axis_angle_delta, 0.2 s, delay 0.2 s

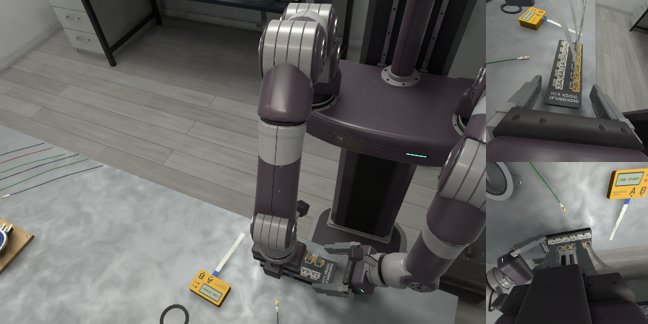R 443 -137 935, -16 0 -99, -1 -100 1, 35. L 373 -58 839, -1 -81 -59, -100 1 0, 94. Base. Camera 757 -14 1685, -56 -32 -76, -39 92 -10

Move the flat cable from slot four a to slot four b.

right position: -0.6 -0.7 7.8; rotation: 0.13 -0.99 0.00 2.7; gripper: 5.0
left position: 0.0 4.3 4.5; rotation: 0.97 0.12 -0.22 2.3
base: 0.0 0.0 0.0
